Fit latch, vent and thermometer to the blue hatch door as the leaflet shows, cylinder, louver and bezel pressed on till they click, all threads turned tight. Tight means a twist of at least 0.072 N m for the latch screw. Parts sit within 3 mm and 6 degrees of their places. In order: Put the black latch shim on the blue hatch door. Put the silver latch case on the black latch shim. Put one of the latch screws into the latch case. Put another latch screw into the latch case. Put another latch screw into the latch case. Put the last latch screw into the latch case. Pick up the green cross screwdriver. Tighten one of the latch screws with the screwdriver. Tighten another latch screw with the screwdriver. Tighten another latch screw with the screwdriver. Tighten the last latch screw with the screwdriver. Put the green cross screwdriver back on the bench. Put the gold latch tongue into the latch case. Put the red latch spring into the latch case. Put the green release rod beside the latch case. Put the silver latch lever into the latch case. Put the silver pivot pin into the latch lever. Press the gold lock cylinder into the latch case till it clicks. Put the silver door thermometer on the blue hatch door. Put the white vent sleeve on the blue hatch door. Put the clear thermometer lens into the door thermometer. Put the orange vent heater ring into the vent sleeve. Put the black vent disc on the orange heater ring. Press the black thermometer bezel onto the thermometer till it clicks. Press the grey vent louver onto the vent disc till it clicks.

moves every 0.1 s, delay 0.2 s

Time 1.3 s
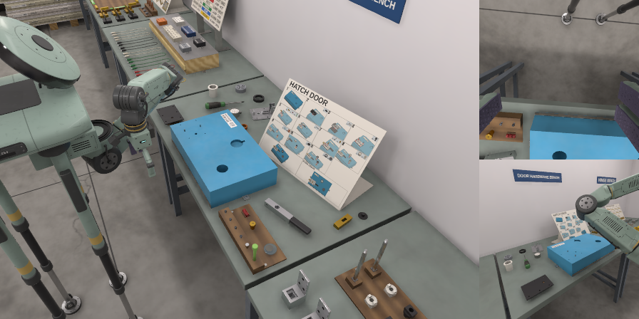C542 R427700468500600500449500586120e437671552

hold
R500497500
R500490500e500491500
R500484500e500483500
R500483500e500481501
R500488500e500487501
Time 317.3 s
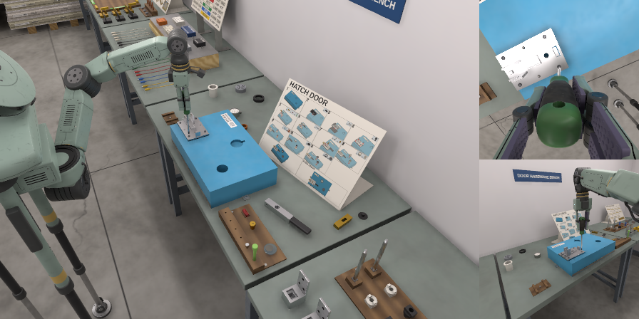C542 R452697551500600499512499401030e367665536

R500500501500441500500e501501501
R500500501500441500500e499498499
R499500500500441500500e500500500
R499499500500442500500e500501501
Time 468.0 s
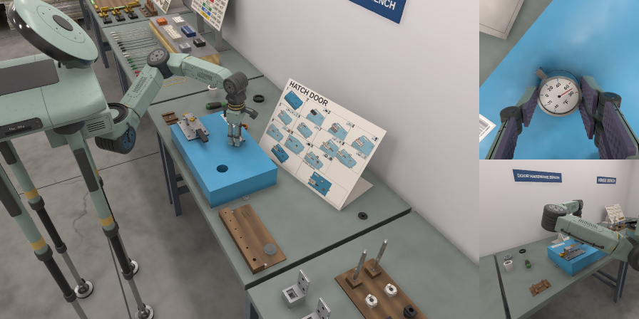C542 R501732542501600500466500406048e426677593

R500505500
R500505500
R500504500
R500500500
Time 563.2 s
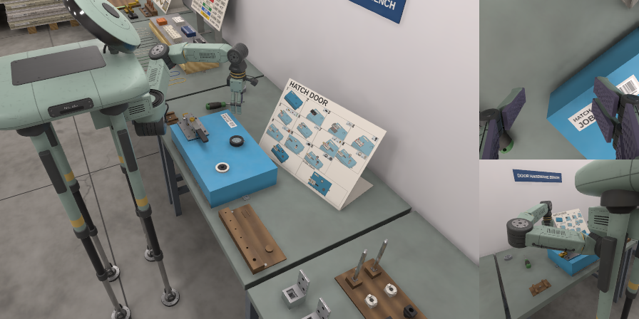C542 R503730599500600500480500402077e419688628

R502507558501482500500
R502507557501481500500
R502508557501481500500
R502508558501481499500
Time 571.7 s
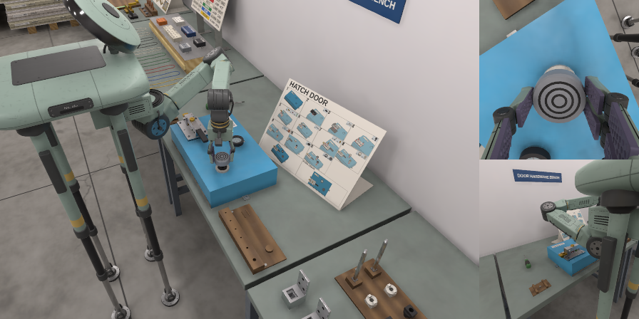C542 R487725504501600500400501506057e482676594

R500505500
R500505500
R500506500
R500506500
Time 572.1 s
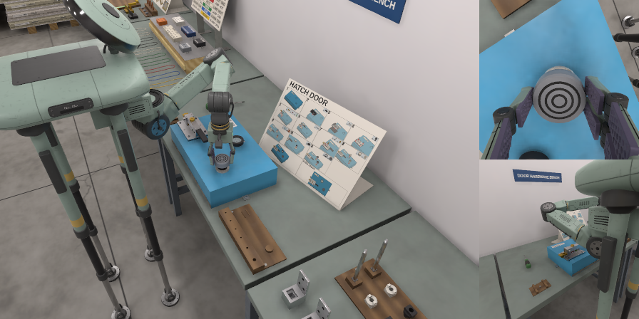C542 R487728504500600500400500506057e483677594

R500505500
R500505500
R500505500
R500505500
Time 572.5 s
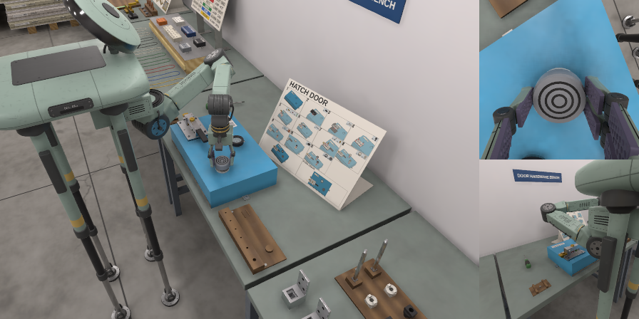C542 R487730504500600500400500506057e483678594

R500506500
R500506500
R500505500
R500505500
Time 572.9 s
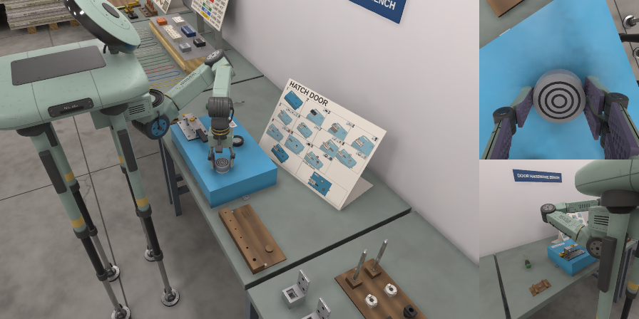C542 R487733504500600500400500506057e483679594

R500505500
R500500500
hold
hold
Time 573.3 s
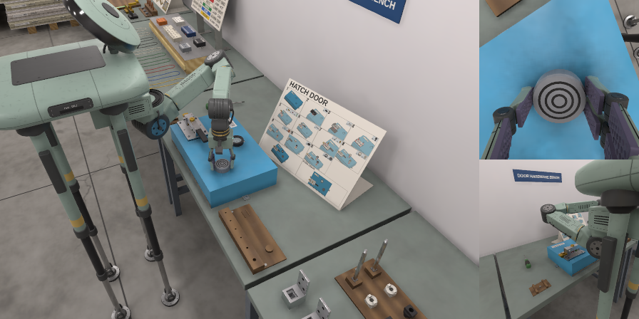C542 R487733504500600500400500506057e483679594

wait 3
R500503500
R500506500
R500509500
R500511500
R500511500
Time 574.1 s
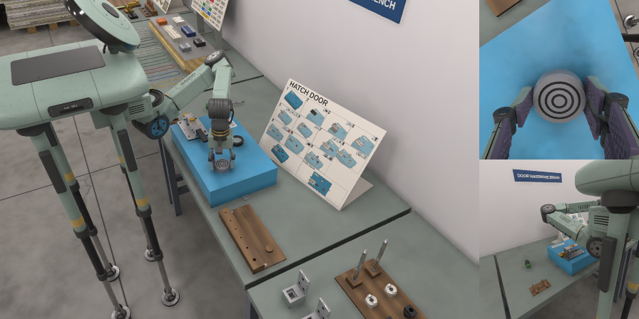C542 R487733504501600500400501506057e483679594

hold
R500507500
R500503500
R500501500
R500500500
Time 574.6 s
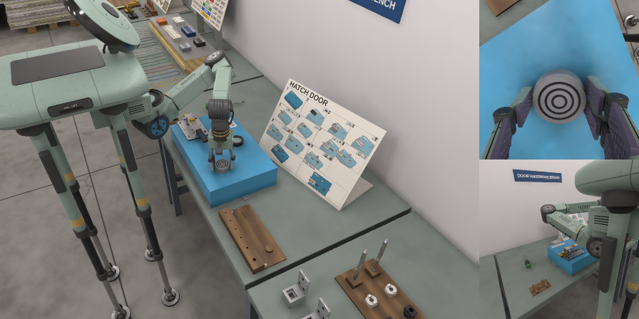C542 R487734504501600500400501506057e483680594

hold
hold
R500500500500500500511
hold
hold
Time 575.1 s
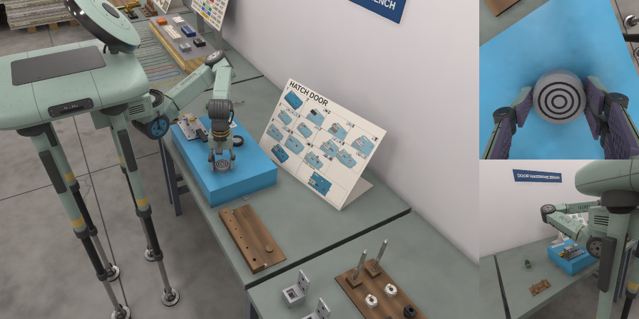C542 R487734504501600500400501506058e483680594

hold
hold
hold
R500495500
R500487500
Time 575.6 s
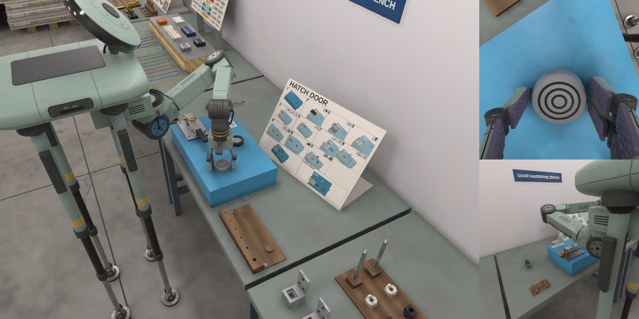C542 R487734504501600500400501506068e483680594

R500476500
R500466500
R500457502
R501452506
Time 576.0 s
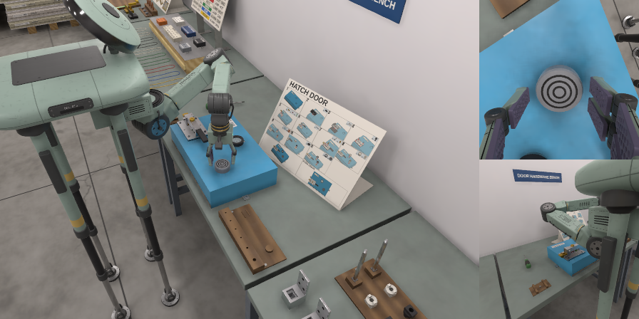C542 R487724504501600500400501507069e482676594

R501455512500500500531
R502468517
R502480518501500501500
R502489515
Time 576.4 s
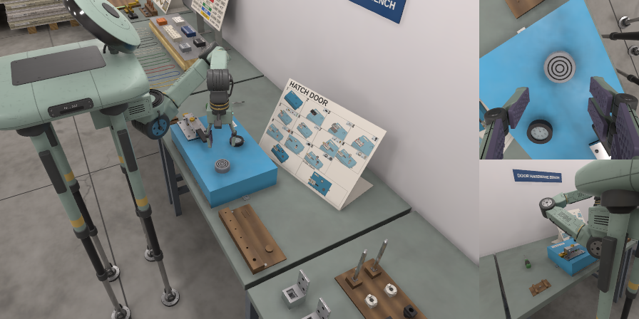C542 R487707508501600499400501507071e478671594

R501495509
hold
hold
R500500500
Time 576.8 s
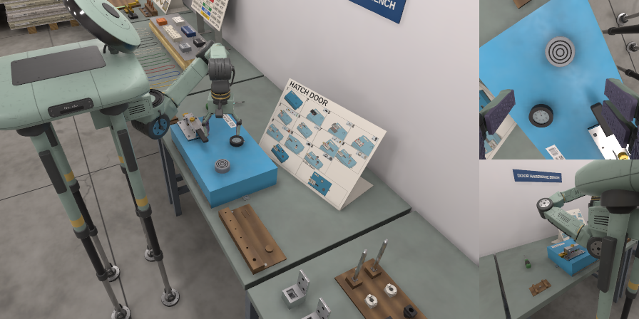C542 R488702513500600500400500506099e475671598

hold
hold
hold
hold
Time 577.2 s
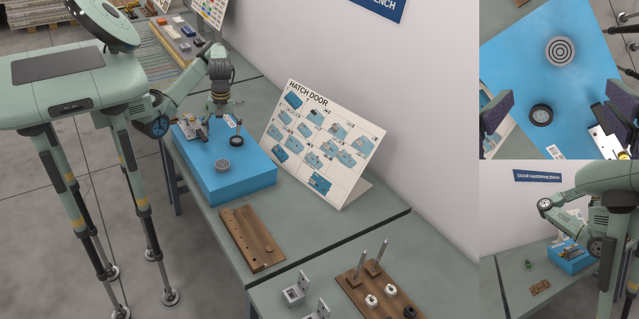C542 R488702513500600500400500506100e475671598

hold
hold
hold
hold
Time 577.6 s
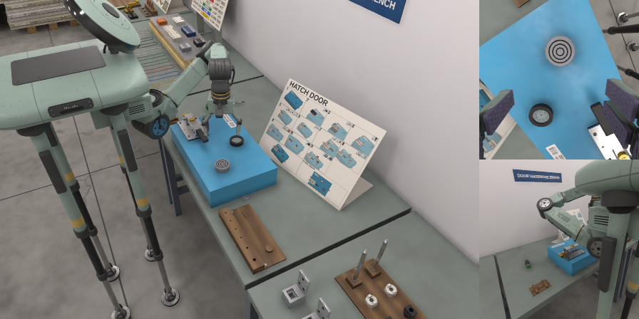C542 R488702513500600500400500506100e475671598

done
